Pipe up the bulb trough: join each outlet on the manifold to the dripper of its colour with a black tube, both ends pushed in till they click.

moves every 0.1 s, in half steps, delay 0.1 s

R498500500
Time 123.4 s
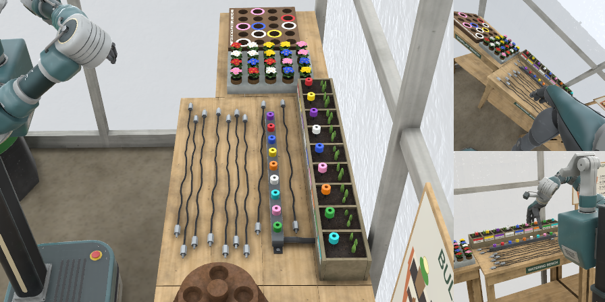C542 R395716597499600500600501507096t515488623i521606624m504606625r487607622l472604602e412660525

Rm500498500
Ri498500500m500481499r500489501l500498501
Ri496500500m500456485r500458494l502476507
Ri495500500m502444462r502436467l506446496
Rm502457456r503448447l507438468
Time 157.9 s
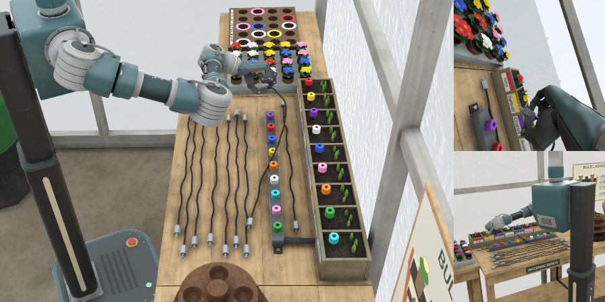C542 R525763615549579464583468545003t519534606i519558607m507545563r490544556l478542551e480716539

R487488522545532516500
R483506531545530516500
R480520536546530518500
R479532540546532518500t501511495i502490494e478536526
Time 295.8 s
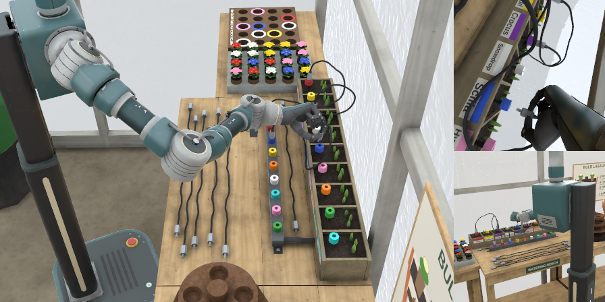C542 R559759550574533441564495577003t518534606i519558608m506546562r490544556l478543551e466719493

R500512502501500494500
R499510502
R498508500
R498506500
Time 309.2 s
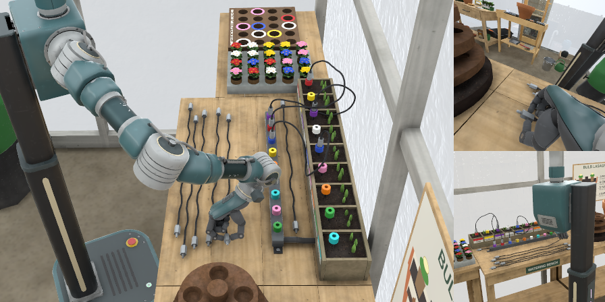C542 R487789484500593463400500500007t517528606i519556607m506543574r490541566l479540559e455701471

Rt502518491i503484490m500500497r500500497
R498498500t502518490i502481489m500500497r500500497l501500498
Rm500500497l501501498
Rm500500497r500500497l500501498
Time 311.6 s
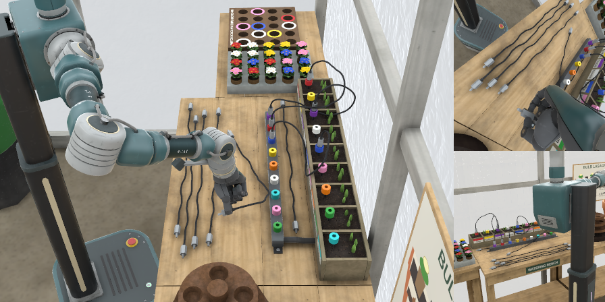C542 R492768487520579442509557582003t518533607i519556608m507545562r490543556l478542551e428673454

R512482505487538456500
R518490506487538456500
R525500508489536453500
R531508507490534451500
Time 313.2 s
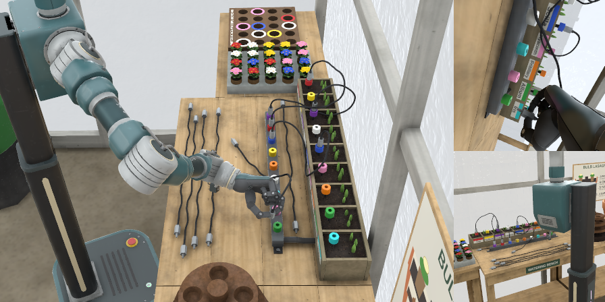C542 R520774490542535417589498545003t518533607i519556608m507545562r490543556l478542551e450700466

hold
R496496501
hold
hold
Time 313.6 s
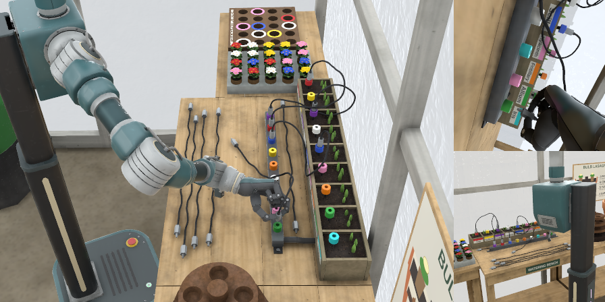C542 R525776490547533418587495548003t518533607i519556608m507545562r490543556l478542551e450702467

hold
hold
R498496500
hold
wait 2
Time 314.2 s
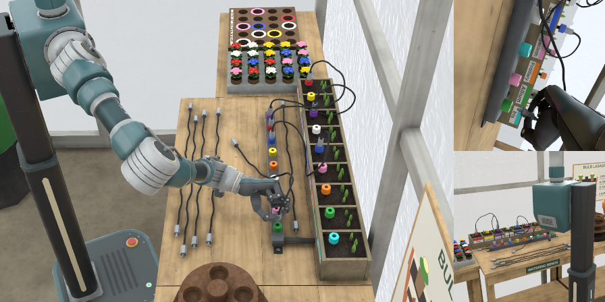C542 R525776490547534418587495548003t518533607i519556608m507545562r490543556l478542551e450701467

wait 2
R497508505484500496500t501517488i504480487
R497516505471502493500
R497518505478502493500
R499512502491500496500
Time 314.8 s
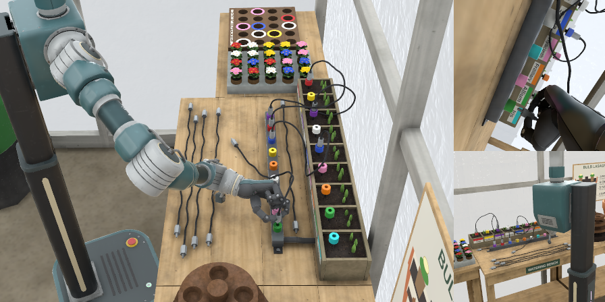C542 R525778490547522415588499548003t518533607i519557608m507545562r490543556l478542551e452705469

R496508501
R496508501
R498508500
R498510500
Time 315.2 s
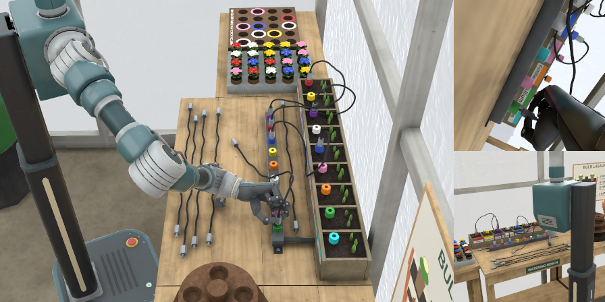C542 R525779490548520414587498549002t518533607i519557609m507545562r490543556l478542551e453708471

hold
R496506501
R496506501
hold
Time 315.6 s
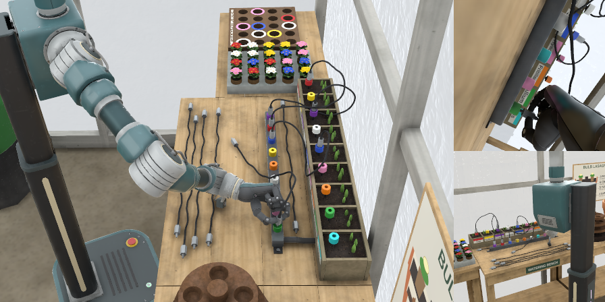C542 R525780491548520415587498549002t517534606i518557609m507545562r490543556l478542551e453708471

R496506501502500501500t503515490i504481487
R494504501512500507500
R494504501522500515500t503513491i504482489
R494504501529498520500
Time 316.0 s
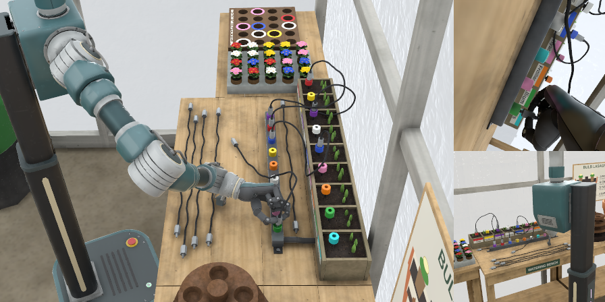C542 R525781491547526416588498548002t516534606i518557609m507545562r490543556l478542551e453707471

R492504502531498519500i504483489
R491504504531498519500t503512492
R491504506531498519500
R492504508532498521500i504483490
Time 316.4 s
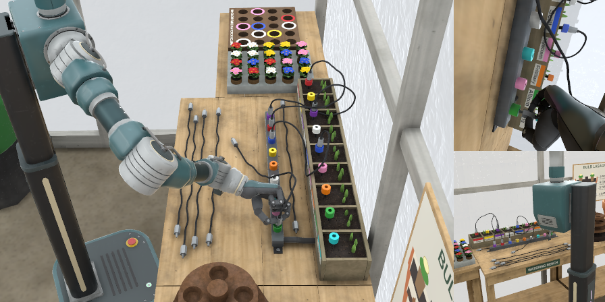C542 R525781490543549424588499548002t516534606i518557609m507545562r490543556l478542551e449700466

R490504509534498521500
R490504509534498521500t503515491i504481488
R488504511531498519500
R488508511522498515500
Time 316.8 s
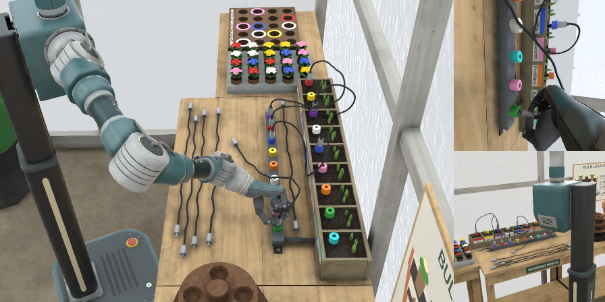C542 R524782490535570437588500548003t515533607i518557609m507545562r490543556l478542551e446694462

R488510511515498509500
R489514507
R489516507
R489514507
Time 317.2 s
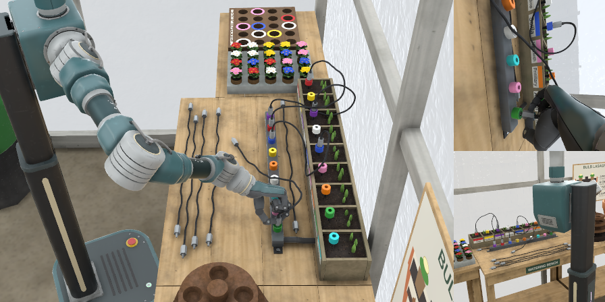C542 R524783491532576443587500549003t515533607i518557610m507545562r490543556l478542551e444691461

hold
hold
hold
hold
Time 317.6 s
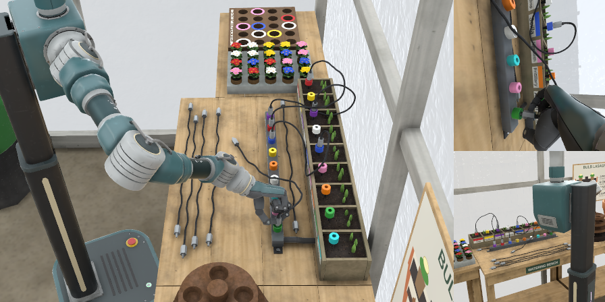C542 R524783491532576443587500549003t515533607i518558610m507545562r490543556l478542551e444691461

R490516509502500501500
R490518509502500500500
R488522509503500497500
R487524507
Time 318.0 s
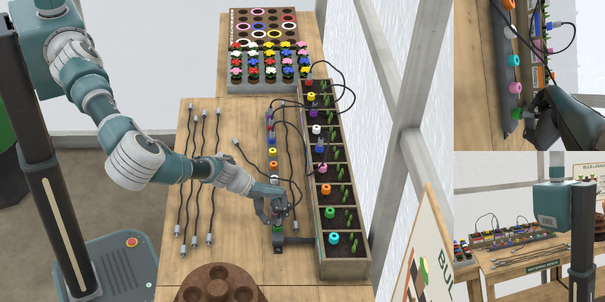C542 R524783491533575443587498548003t514533607i518558610m507545562r490543556l478542551e444692461

R487528507504498499500
R489524507504498499500
R489522507504498499500
R488520509504500499500
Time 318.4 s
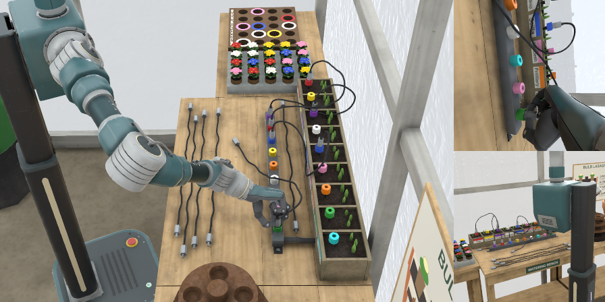C542 R524786492535576445587495549003t515533607i518558610m507545562r490543556l478542551e445693461

hold
hold
R488520509500498502500
hold
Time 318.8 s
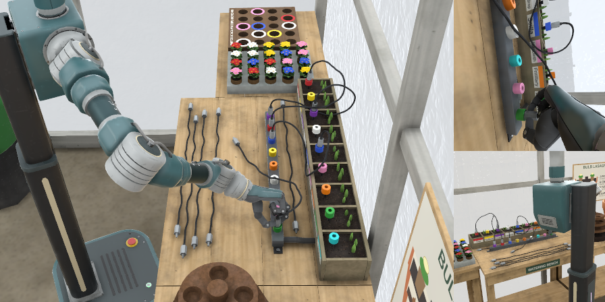C542 R524786492536576445587493548003t515533607i518558610m507546562r490543556l478542551e445693461

hold
R493510506
R497500503
R499496502
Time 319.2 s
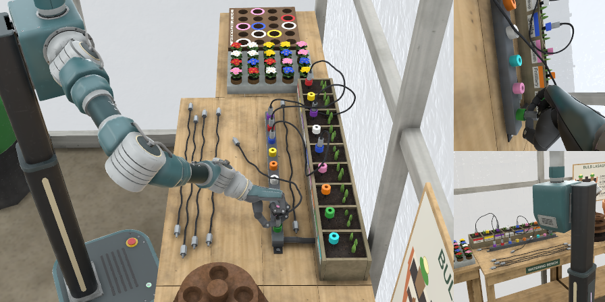C542 R524786492536576446587493548003t515533607i518557610m507545562r490543556l478542551e445693461

R499494502
R497494503
hold
hold
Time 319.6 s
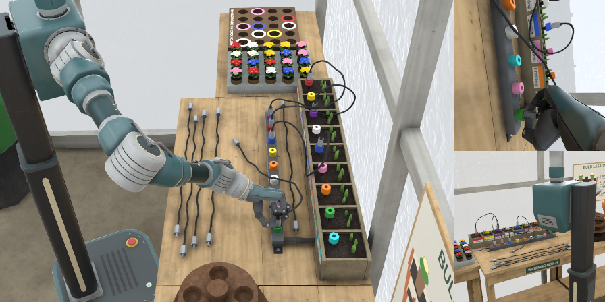C542 R524785491536576446587494549003t516533607i519557610m507545562r490543556l478542551e444692461

hold
R497494503
hold
hold
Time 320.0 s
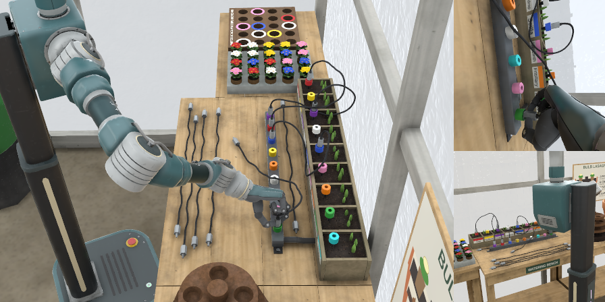C542 R524785491536576446587494549003t516533607i519557610m507545562r490543556l478542551e444692461

Rt503514492i503483488m500500501r500500501
Rt502506495i501493493m500499505r500498503l500499501
Rt501497498i499506497m500497508r500498505l501499504
Rt501493500i499510498m500499508r500498509l501498505
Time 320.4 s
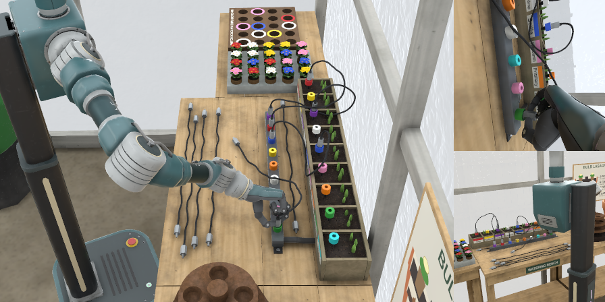C542 R524785491536576446587494549003t516533607i518558610m507544565r490542557l478542552e444692461

Rt501492500i499511498m500500506r500499509
Ri499507500m499501506r500500507l500499503
Rt500499500i499502500r500500505l500499502
Rm500500502r500501504
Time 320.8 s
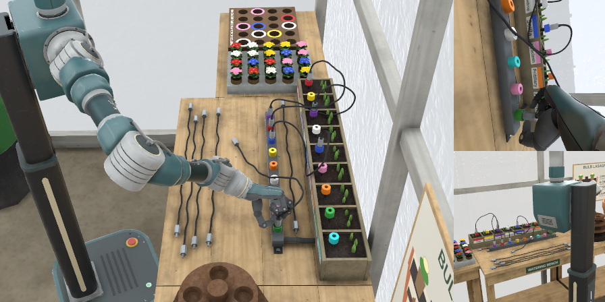C542 R523784492536576446587493549016t517525607i517568607m506543573r490540566l479540557e444692461

R496498501i500499500l500500502
R494490508l500500502
R491482513r499501501
R489478515
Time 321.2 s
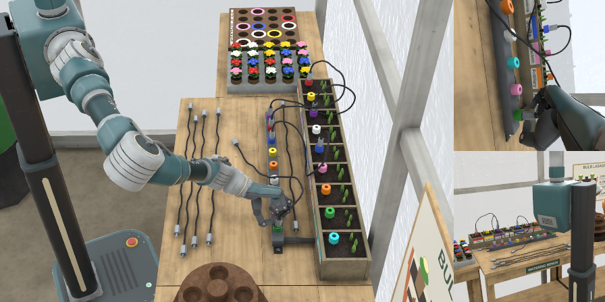C542 R523784492536576446587493549014t517526607i517568608m506543574r490540568l479539559e444692460

R481470523r500500499
R470460538r500500498
R461450553
R459446559
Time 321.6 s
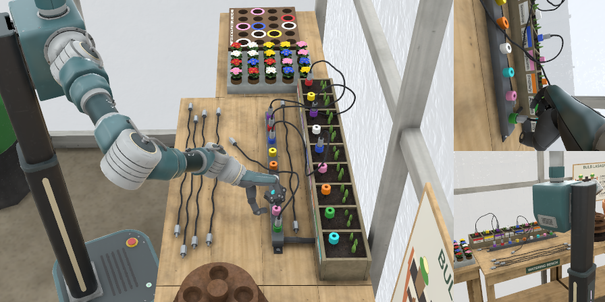C542 R520778497536576446587493549014t517526607i517568608m506543574r490541568l479539560e442689459

R466456547
R481478523
hold
hold
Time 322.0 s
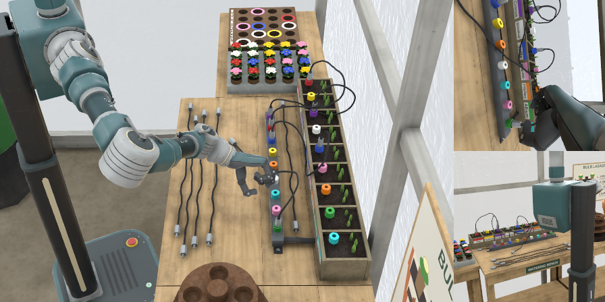C542 R513769507536576446587493549014t517526607i517568608m506543574r490541567l479539560e442688459

hold
hold
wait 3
R496484516518486498500
R493466529538474495500
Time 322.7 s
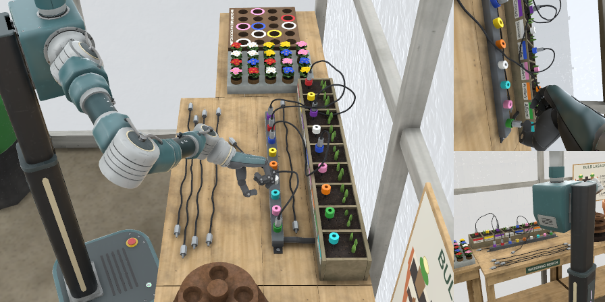C542 R514769506536576446587493549014t517526607i517568608m506543574r490541567l479539560e442688459

R490454533544468495500
R488454536543468498500
R490454542539468501500e457470484
R489456546538468505500e464478488
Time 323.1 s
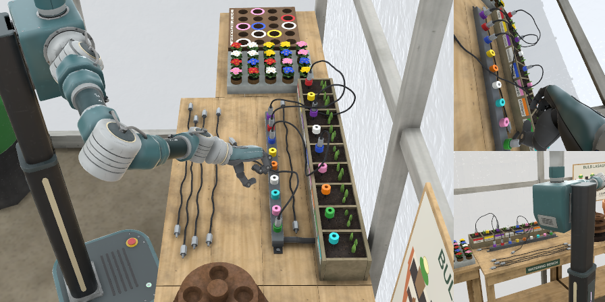C542 R513762514546586477576476561014t517526607i517568608m506543574r490541567l478539560e433678455

R488456550535470508500e476490494
R485460555530472513500
R488464567527476516500
R486474576523480519500
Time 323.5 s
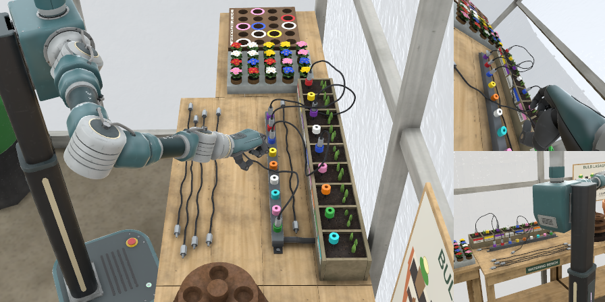C542 R510754525542590509564464568014t517526607i517568608m506543574r490541567l478539560e428675453

R487486571517486519500
R490496558512492516500
R490500552510494514500
R492500549508496515500
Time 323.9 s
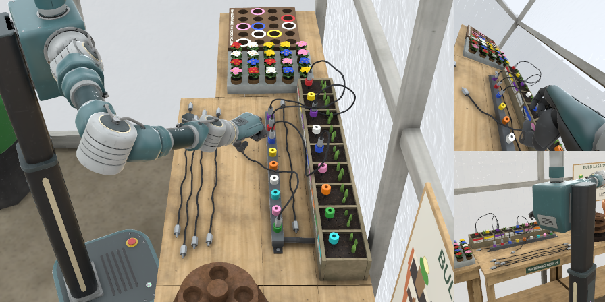C542 R507751540528593525561463570014t517526607i517568608m506543574r490541567l478539560e434675456

R490504550508496515500e525528510
R490510552508498515500e516554506
R489514554508500517500
R486518553507500519500e509586510
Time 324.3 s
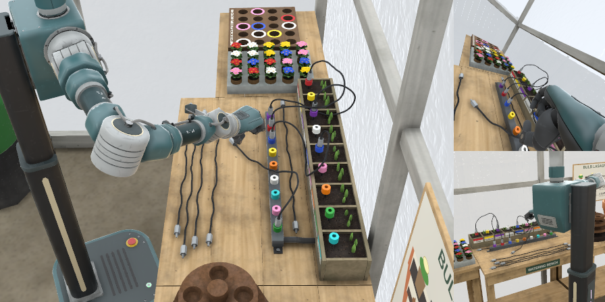C542 R506752548519594530563465569014t517526607i517568608m506543574r490541567l478539560e439681458

R485522555507500519500e504602516
R481546573507502527500e508632533
R479568592507508535500e519648559
R480588595503514536500
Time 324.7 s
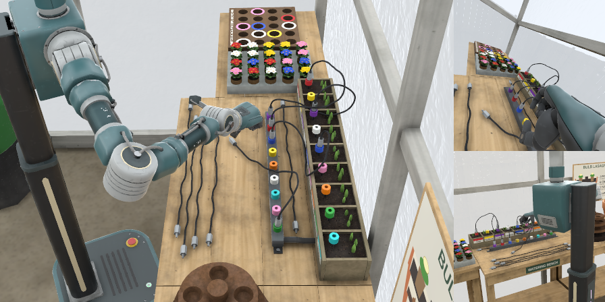C542 R502759562503594535569472567014t517526607i517568608m506543574r490541567l478539560e441703461

R484596584495520532500
R484598568489524530500
R486590551488524526500
R492554527491516515500
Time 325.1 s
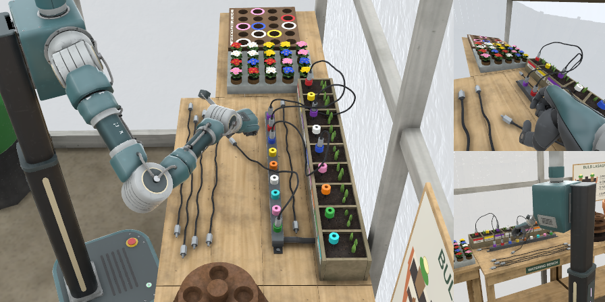C542 R498778580484593534582493557014t517526607i517568608m506543574r490541567l478539560e444731479

hold
hold
R498498500
R497502505
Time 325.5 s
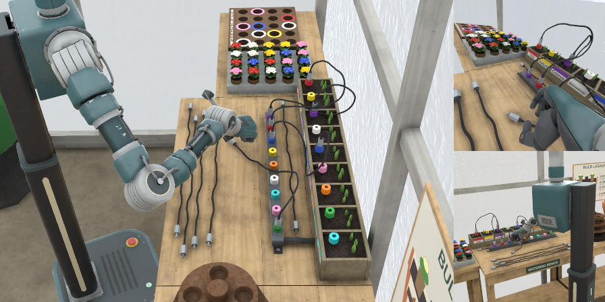C542 R497785583480593532586500551014t517526607i517568608m506543574r490541567l478539560e444737484

R491520515500502500500
R485536524500506500500
R482544529500506500500
R484540527500504498500
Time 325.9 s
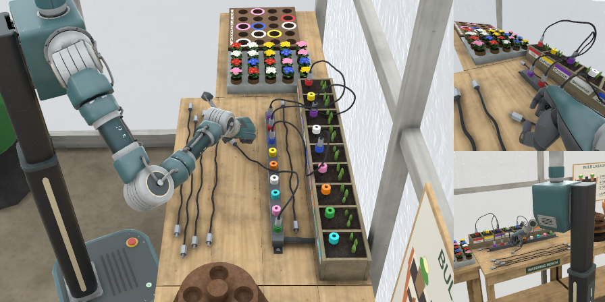C542 R496789586481593532587501550014t517526607i517568608m506543574r490541567l478539560e442740487

R489538515
R495532505500502500500
R500526500
R498520500
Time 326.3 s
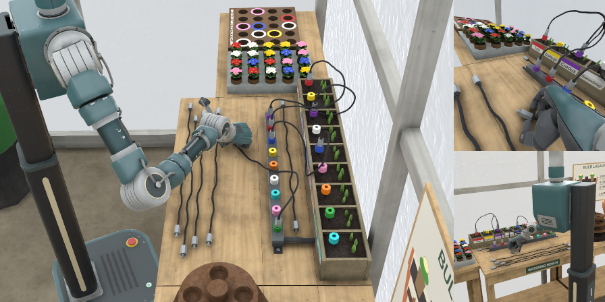C542 R494798589482593533588500548014t517526607i517568608m506543574r490541567l478539560e439745491

hold
hold
R499504502
hold
hold
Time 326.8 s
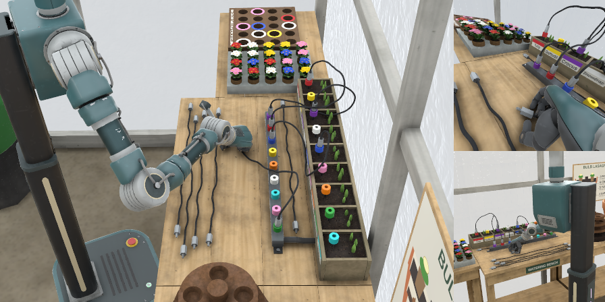C542 R494800589482593533588500548014t518526606i517567607m506543574r490541567l478539560e439745491

Rt500503501i500497501
R496502501t500505500i501496500
R496502501500498498500i501495500
Ri501495500
R498500500500498500500i500495500
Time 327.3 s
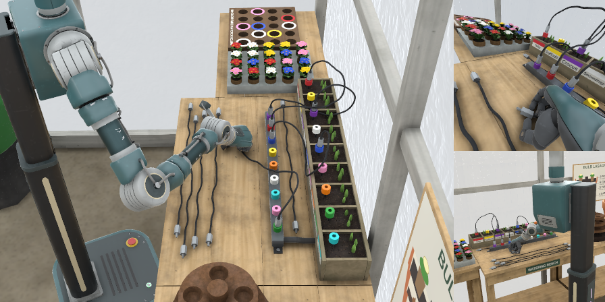C542 R494800589482593532587500548008t518530606i518563607m506543574r490541567l478539560e439745491

R499500502500498500500i500495500
R498500500500498500500i499500500
R496498501500498500500t500505498i501494497m500500499r500500498l500500499
R496488501t501513494i502488493m500500497r500500497l501500497
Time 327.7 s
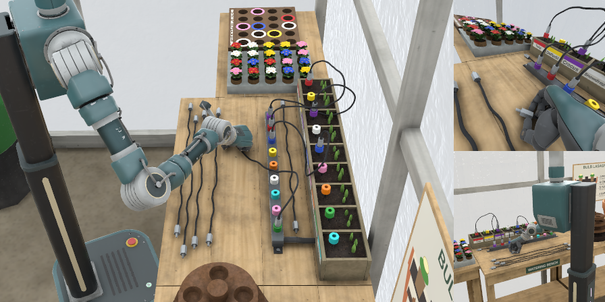C542 R494800589481593532587500550006t518531606i518560608m506543574r490541567l478539560e440745491

R498474500t502518490i504483489
R502456491t501513493i502488493m500500497r500500497l501501497
R508444482t501511496i501491497m500500497r500500497l501501497
R511436477t501508497i501493498m500500497
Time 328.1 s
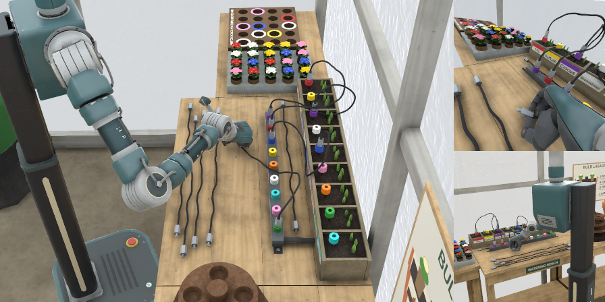C542 R495794588481593532587500550002t518533605i519558606m507543571r490541563l479540556e441743490

R509442479m500500497r500500497l500500498
R503464489m500500497l500500498
R500486498
Rm500500497r500501497l500501498
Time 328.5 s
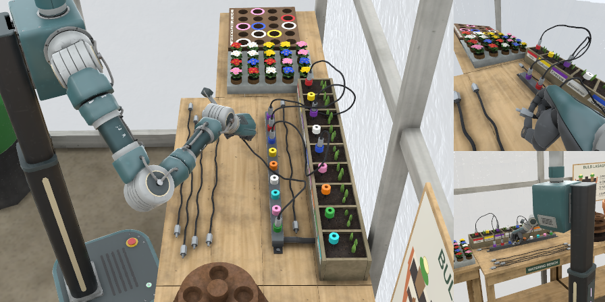C542 R497784584481593532587500550003t518533607i518558607m507543567r490540560l479540554e443738485

hold
R499496494498500499500
R505474460483500490500m500501498r500501498l500501499
R512450421469500481500
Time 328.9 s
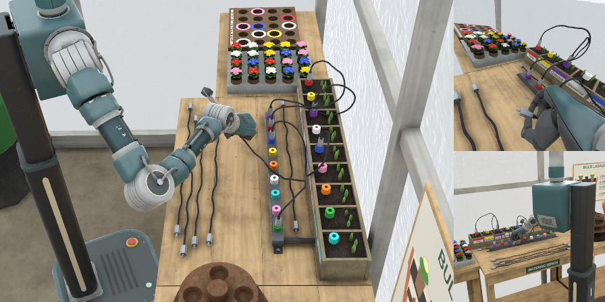C542 R497783583482593531587500550003t518533607i518558607m507543564r490541558l478541552e443737485

R515438402459502475500t501510494i501492496
R515438402459502475500t501512493i502490495m500501499r500501499
R516438404459502475500t502513492i503488494
R517438401457502476500t502515491i503486493
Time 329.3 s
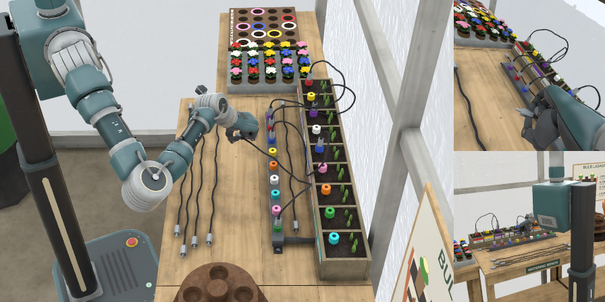C542 R501771562499600504587499549003t518533606i519558607m507545563r490542556l478542551e444725475

R517442403457502476500t502517490i501485492
R522446404457502476500t504518488i499484490
R532456406459502475500t504518489
R543464405459502475500t503514492i502487493l500500499
